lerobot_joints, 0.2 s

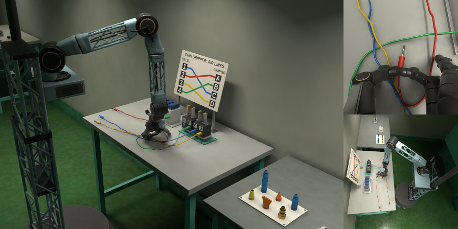R joints 20 69 -4 110 -101 -34 78, 579 -79 14, 10 49 -86, 99 0 12, 0, tips 0 -13 157, 30 94 176, 0 5 156, -30 106 171. Torso joints 750. Base. Camera -448 -1943 1116, 48 77 -41, 85 -53 0
{"j1.pos": 20.4, "j2.pos": 68.6, "j3.pos": -3.6, "j4.pos": 109.9, "j5.pos": -101.4, "j6.pos": -33.7, "j7.pos": 78.0, "grip.pos": 0, "thumb_x.pos": 0.0, "thumb_y.pos": -12.9, "thumb_z.pos": 157.0, "index_x.pos": 30.3, "index_y.pos": 94.3, "index_z.pos": 175.9, "middle_x.pos": 0.0, "middle_y.pos": 4.7, "middle_z.pos": 156.3, "ring_x.pos": -30.3, "ring_y.pos": 106.5, "ring_z.pos": 170.9, "t1.pos": 750.3, "forward.pos": 0.0, "left.pos": 0.0, "turn_left.pos": 0.0}

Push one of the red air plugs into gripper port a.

{"j1.pos": 20.0, "j2.pos": 68.8, "j3.pos": -4.0, "j4.pos": 109.6, "j5.pos": -102.3, "j6.pos": -34.2, "j7.pos": 79.4, "grip.pos": 0, "thumb_x.pos": 0.0, "thumb_y.pos": -3.2, "thumb_z.pos": 151.0, "index_x.pos": 30.3, "index_y.pos": 94.2, "index_z.pos": 175.9, "middle_x.pos": 0.0, "middle_y.pos": -7.7, "middle_z.pos": 149.8, "ring_x.pos": -30.3, "ring_y.pos": 101.5, "ring_z.pos": 173.8, "t1.pos": 750.3, "forward.pos": 0.0, "left.pos": 0.0, "turn_left.pos": 0.0}
